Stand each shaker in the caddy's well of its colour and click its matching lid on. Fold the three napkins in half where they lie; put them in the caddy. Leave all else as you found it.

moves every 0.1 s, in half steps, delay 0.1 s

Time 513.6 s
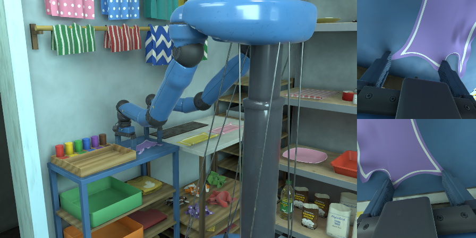C514 R464649712499600499426500567093e531584671 L431649672500600500583500444093e476587607

R502508501 L503514499
R502500501 L503506499
R502494501 L503498499
R500486500 L503490499
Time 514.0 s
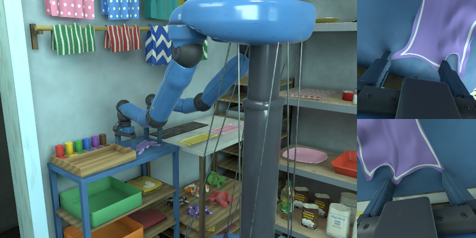C514 R464649712500600499426500567094e531585671 L431649672500600500583500445094e476588607

R500478500 L501482498
R502476494 L503476497
R511476479505500504500 L514478489503504503500
R519480460508502508500 L531480479507508509500
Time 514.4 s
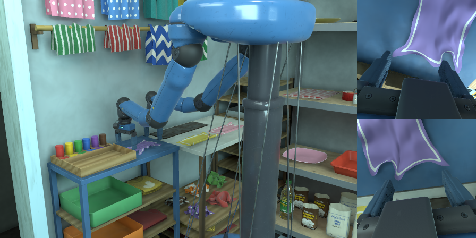C514 R464644712500600500426500567094e532585670 L432645672500600501583500445094e477589606

R528486440510502513500 L553486462511514514500
R534490426515502515500 L567490451513518516500
R541496420517502516500 L569496447514518519500
R542502424514502517500 L565502452514514519500
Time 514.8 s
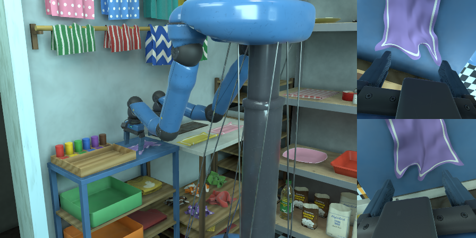C514 R471641698489599510427485567094e545597659 L444642663489599510576514436094e488599593

R542516440513502515500 L554516456513508515500
R539528456510502511500 L543528462510504511500
R529526473508500508500 L530526472507500509500
R518516484504500506500 L518516484505500504500
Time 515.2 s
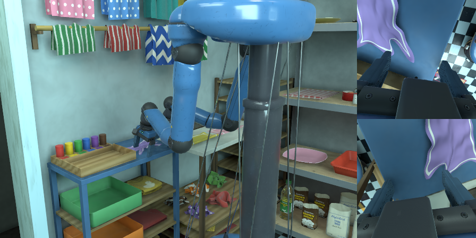C514 R479644686479596519431472566094e563605647 L455645654479596520570529434094e501606574

R508508492503500503500 L508508492504500502500
hold
hold
hold
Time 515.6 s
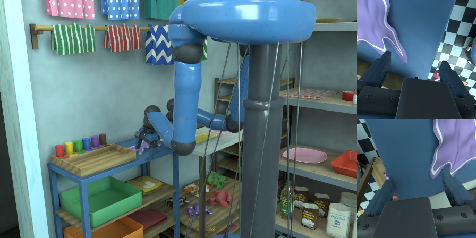C514 R481645684477595521431469565093e568606644 L456647652478595522569531435094e504607569

hold
hold
L503498499
L503498497
hold
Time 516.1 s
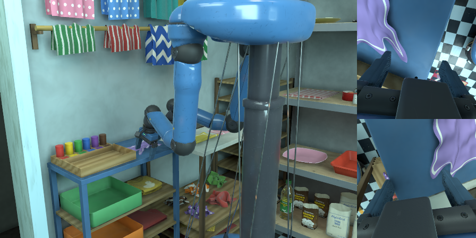C514 R481645684477595521431469565093e567606644 L457646652478595522570531435094e504607569

L500500500
hold
R501504498498500499500
R501500498492500492500 L503502503
R499494497483500484500 L507504505
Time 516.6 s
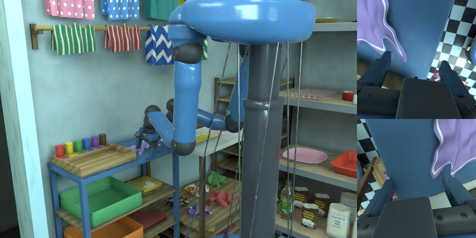C514 R481646684479596520431471566094e567606645 L457647652478595522570531435094e504607569

R497490501479500478500 L507506503
R497490503477500477500 L505508498
R497496503479500478500 L503512497
R497504503483500479500 L503514497
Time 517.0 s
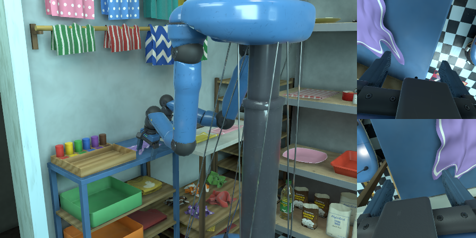C514 R480644684494600504428493569094e557603650 L458648652478595522570531435094e505607569

R497512503489500486500 L503514497
R497516501 L503514497
R500518500 L503514499
R500514500 L500514500
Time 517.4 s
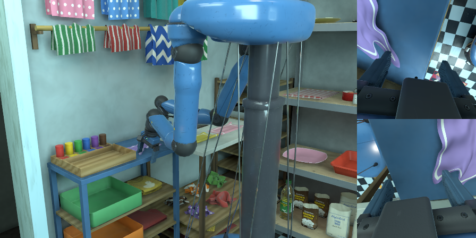C514 R480647685503600497428504569094e550600654 L459652652478595522570531435094e505607568

R500510500 L500510500
R500508500 L500508500
L501508498500500500500
R503506497498500499500 L501510498499500502500
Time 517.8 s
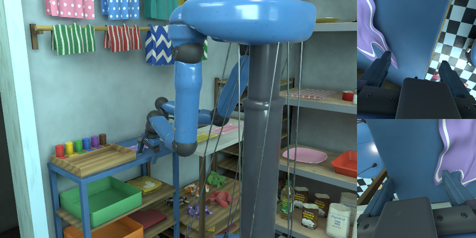C514 R480649685502600498428503569094e551600653 L459653652477595522569532435094e505607567

R507506494 L504510495503500503500
R512506492 L508512492507500505500
R517508486503500503500 L508512491508500508500
R521512483510500511500 L509514489507500509500
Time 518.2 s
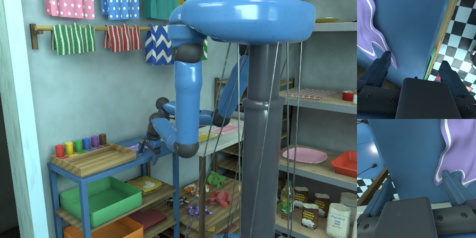C514 R481649684501600499428502569094e552601653 L459654652472592527567539437094e507607564

R518516484517500516500 L512514488509500510500
R517518486521500522500 L512514488509500508500
R517520486524500526500 L509514489509500508500
R516520487525500524500 L509514489509500510500
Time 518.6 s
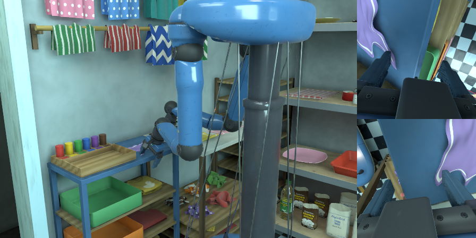C514 R484651681485598514429480568094e565605646 L461655650463586535563551441094e510607556

R516518487525500524500 L511514490509500510500
R514518489524500526500 L511512490509500508500
R513518490524500526500 L509512489509500508500
R513518490524500526500 L509512489509500510500
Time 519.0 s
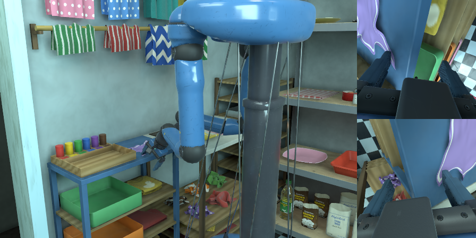C514 R487655679466588532436453561094e582607639 L462656649455578543558562447094e512606548

R513518490524500526500 L509512489509500510500
R512516492524500526500 L508512491509500510500
R512516492524500526500 L507512490509500510500
R509514493525500524500 L508512491510500511500
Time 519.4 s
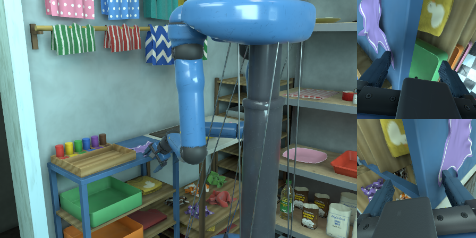C514 R489657677449571548449430549094e596606636 L464657647448570549551572452094e513605542

R513512490518500519500 L508512491510498511500
R514508489510500511500 L508512491509500508500
R516506487505500504500 L507510488508500508500
R517504486 L507510488506500507500
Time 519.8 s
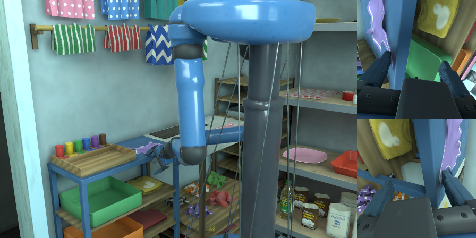C514 R491659675441557556458418540094e603605637 L465658646442560555544580459094e512604538

R516504487 L509508489
R514504489 L509508489
R512504492 L508508492
R509504495 L505508493
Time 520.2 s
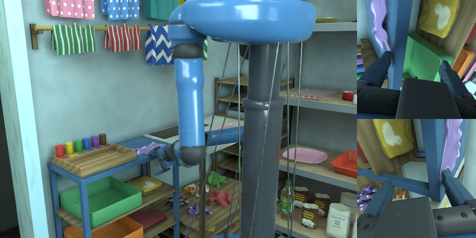C514 R494659673440557557459418539094e606604638 L467659645440556557541583462094e512604535

hold
L502508494
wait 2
R499494502498500499482 L498498499499500497482
R496486505498500499470 L495488502499500497470
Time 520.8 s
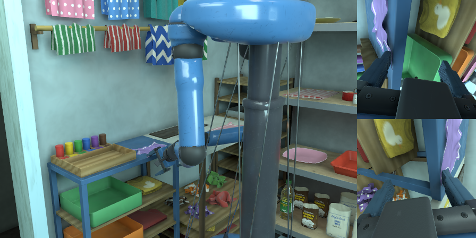C514 R494659672440557557459418539094e606604639 L467659644440556557541583462094e511603535

R493482506 L493484506
R495486507500500500460 L493486506498498499460
R495488507500500500460 L494488504498498499468
R494488504500500500460 L496488505500500500470
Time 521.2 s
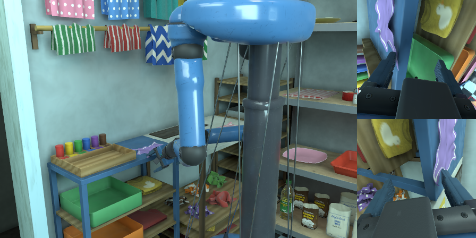C514 R493656674441558556458418540085e606604638 L466656645440557556542582461070e512604535

R494488504500500500470 L497494503
R496488505500500500473 L497498501498500499485
R496490505 L497496501
R496490505500500500477 L497500501497500497489
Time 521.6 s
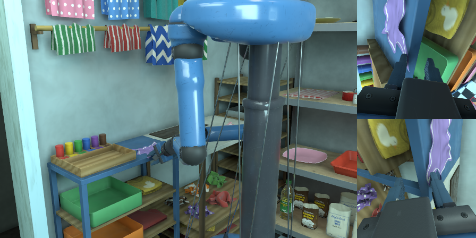C514 R492653675440558556459418540043e605604638 L465652647440556557541583462031e512604536

R496494505 L494494504
R496492505500500500493 L495496502498500499493
R497492503 L496494505
R497496503500500500495 L497494503500500500496
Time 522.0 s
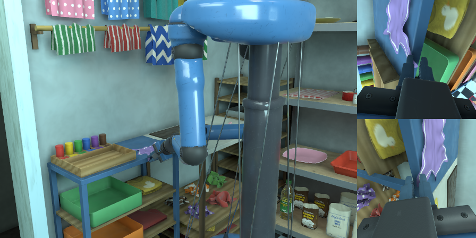C514 R491651675440557556459418540013e605605637 L464651647440557556542582461013e513604536

R497494501 L497494503
R497494501500500500495 L497494503500500500495
R499494502 L497494503500500500493
R498494504 L499494502
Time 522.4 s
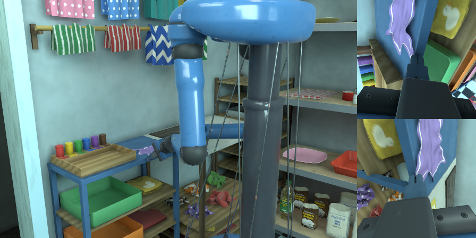C514 R491650676440557556459418540002e605605637 L463650647440557556542582461000e513604537

R499496502 L499496502
hold
hold
hold
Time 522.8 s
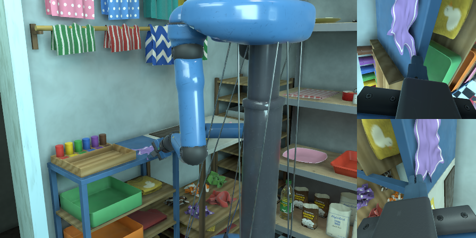C514 R490649676440557556459418540002e604605637 L463649648440557556542582461000e513604537

hold
L500500500500500500540
L500500500500500500540
L500498500500500500540
L500498500500500500540
L500500500500500500540
L500500500500500500540
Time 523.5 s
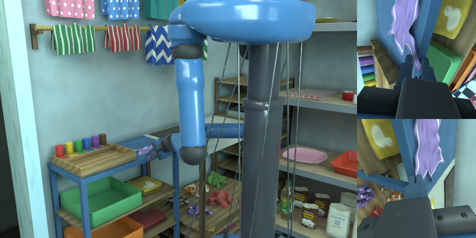C514 R490649676440557556459418540002e604605637 L463649648441557556542582461026e513604537

L500500500500500500536
hold
hold
hold
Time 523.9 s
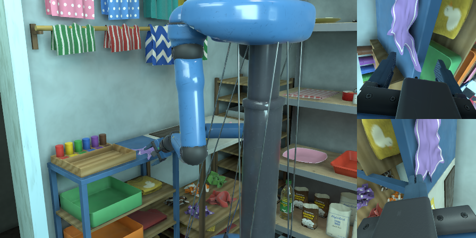C514 R490649676440557556459418540002e604605637 L463649648441557556542582461076e513604537

L509512493
L523536482
L522538485
L507516505
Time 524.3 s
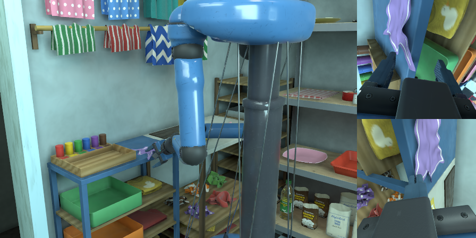C514 R490649676440557556459418540002e604605637 L466653646440558556542582461076e512604535

L495504517
L492508514
L494510508
L497510503
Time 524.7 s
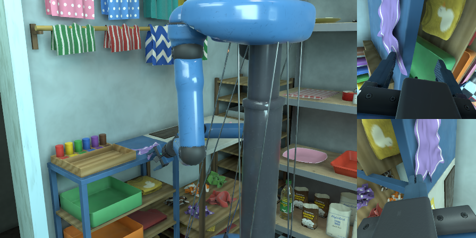C514 R490649676440557556459418540002e604605637 L466656648440557556542582461076e512604538

L500508500
hold
L501506498
L502506494
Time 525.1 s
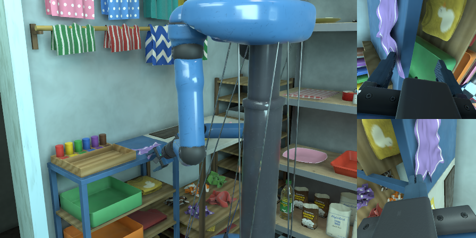C514 R490649676440557556459418540002e604605637 L465657648440557557542582461077e512604538

L506506492
L508506491
L509506489
L509504489
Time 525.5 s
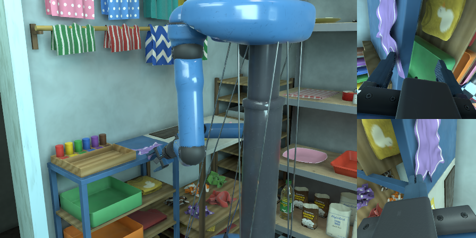C514 R490649676440557556459418540002e604605637 L466657648440556557541583462078e511604537

L506500492498500499486
L502494496
L497490501498500499475
L497488503
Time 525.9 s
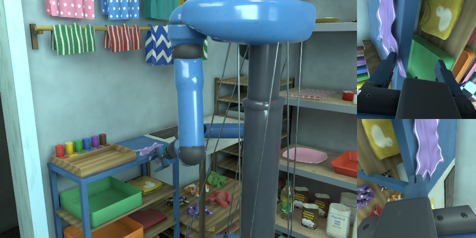C514 R490649676440557556459418540002e604605637 L467657646440557557542582461074e511604536

L497492501499500497479
L497494501
L497498501498500499487
L495494502
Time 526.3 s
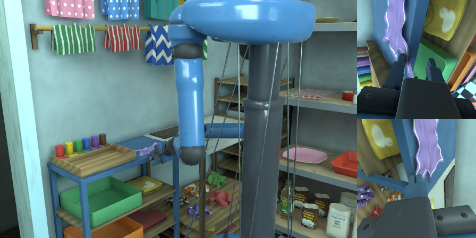C514 R490649676440557556459418540002e604605637 L466653648440557557542582462041e512604536

L498498499496500498489
L497496501
L498500499498500499491
L497496503
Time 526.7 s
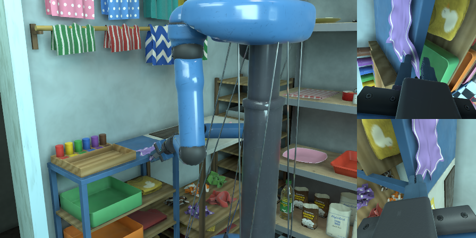C514 R490649676440557556459418540002e604605637 L465651648440557557541582461021e512604537

L497494503501500498496
L497494503
L497494501498500499495
L497492503
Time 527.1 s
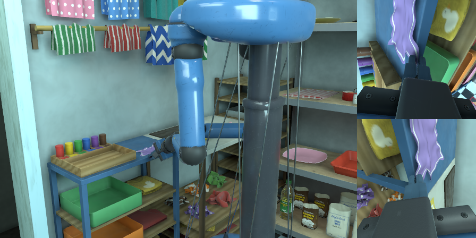C514 R490649676440557556459418540002e604605637 L465650648441557557542582461007e512604537

hold
L499498502
hold
L500498500
hold
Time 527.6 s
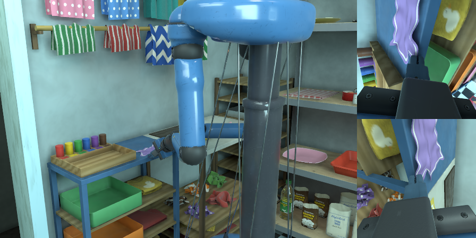C514 R490649676440557556459418540002e604605637 L464649649441558556542582460002e512604538

hold
R500496500499500497500 L500498500
R500492500495500496500 L500494500497500497500
R499486502492500492500 L499488502492498492500
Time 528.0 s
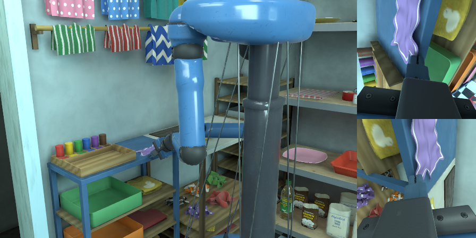C514 R490648676441559556457419540002e604605637 L464649649441558556542581460002e512604538

R497480503490500489500 L497482503490498489500
R494476504485500485500 L494478504485500485500
R492474508482500481500 L493476506482500481500
R488474512483500479500 L492476509481500479500
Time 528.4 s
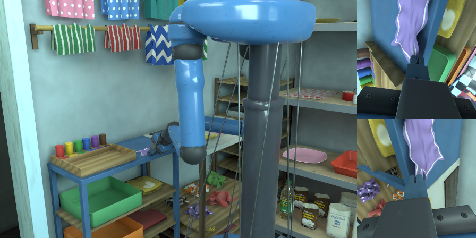C514 R490644677447569550450428548002e601605636 L463645650447569550550573453002e513605541

R485476515481500479500 L489480510481500479500
R484478517480500480500 L487482514480500480500
R483480519480500480500 L484482517480500480500
R480484522481500479500 L483484519480500480500
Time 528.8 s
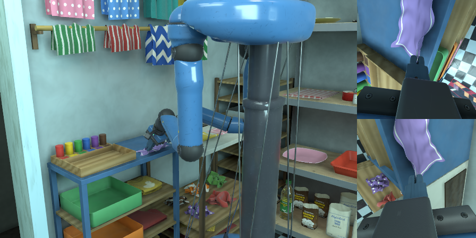C514 R486638681459583538440444557002e588607637 L461640652459583539560556444002e511607553

R476486525483500479500 L481488518480500480500
R476488525482500481500 L480490520481500479500
R476490525480500480500 L480492522483500479500
R475494526481500479500 L478494521482500481500
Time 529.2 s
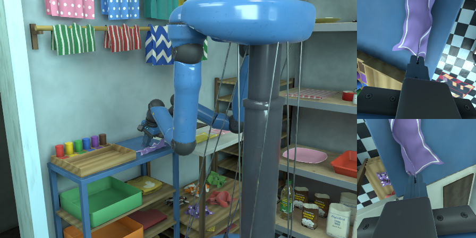C514 R481636686472593525433462564002e571606643 L457637657473593526568537437002e504607570

R473496527481500479500 L478496521480500480500
R473500527482500481500 L478500521480500480500
R475504526482500481500 L478502521480500480500
R476506525480500480500 L480504522483500479500
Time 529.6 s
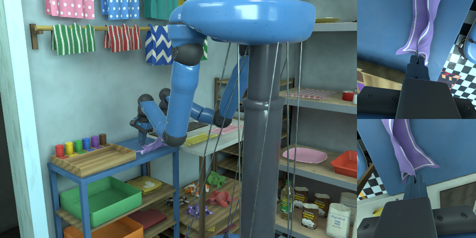C514 R475636692487599511428483567002e554602652 L452637661488599512572517432002e496603585

R478508525480500480500 L482506521483500479500
R479510524483500479500 L484510517482500481500
R480514520483500479500 L482512516482500481500
R482516516482500481500 L485514513480500480500
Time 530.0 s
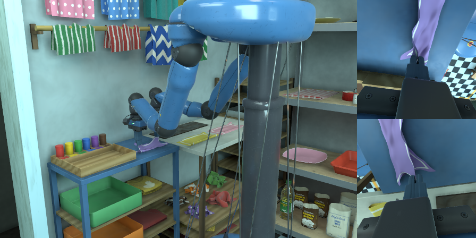C514 R470638697504600497427505568002e540593661 L448639666503600497573496432002e487596598

R485518515482500481500 L488516512480500480500
R488520512482500481500 L491518511482500481500
R492522509482500481500 L492518508484500482500
R495522507485500485500 L496518505486500483500
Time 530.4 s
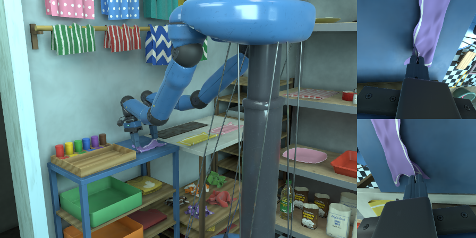C514 R467642700519597482430526566002e527581670 L445643668518597482570475434002e478587610

R499518502488500488500 L499514502489500486500
R502512501492500492500 L500510500492500492500
R501506498496500494500 L500506500495500496500
R501502498 L501502498
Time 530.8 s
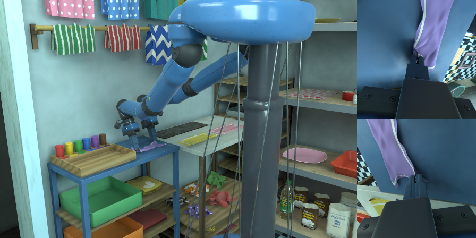C514 R467646701527593474432537564002e517566677 L445647669527593475568463436002e472577617

hold
hold
hold
hold
R500498500501500503514 L500498500502500501514
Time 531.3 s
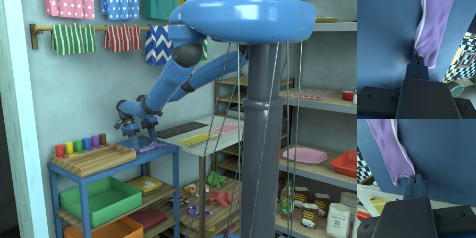C514 R467646701528593474432538563002e514561679 L445647669527593474567462436002e471576618

R500498500503500503515 L500496500503500503515
R499500502505500504500 L497498503505500504500
R496500505506500507522 L495500507506500507522
R493500506508500508500 L493500506508500508500
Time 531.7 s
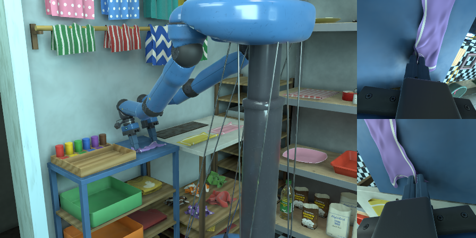C514 R466646701524594477431534564012e518567677 L444646669525594477568466435011e472578617

R492498508508500508500 L493500506509500508500
R492494508509500510500 L492494508509500510500
R495490507509500510500 L492488508509500510500
R496486505508500508500 L496486505508500508500
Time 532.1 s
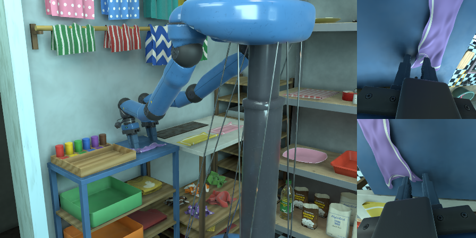C514 R465645703518597483429525566024e522574674 L442646671518597483571476433024e474582614

R497484501508500508500 L499486502506500507500
R509478495509500510500 L502478496509500510500
R520472489513500515540 L504472486513500515540
R535470480515502515540 L510470476515500515540
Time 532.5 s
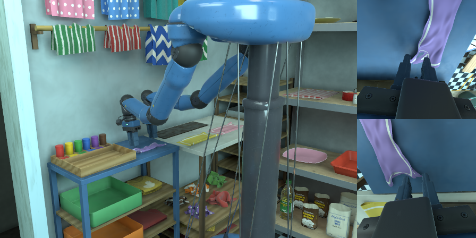C514 R465641703510599489428515568024e527581670 L442641671511599490572485432024e477586610

R544472473514502513540 L515470470513500515540
R538480477511500509540 L514478473510500511540
R523488488506498507534 L507488483506500507540
R509496495 L502496494501500503534
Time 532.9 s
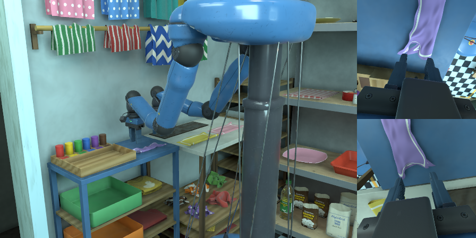C514 R473635698500600500427501569057e541594662 L445636665501600500573499431043e484595600

L500500500500500500500
hold
hold
L501500498
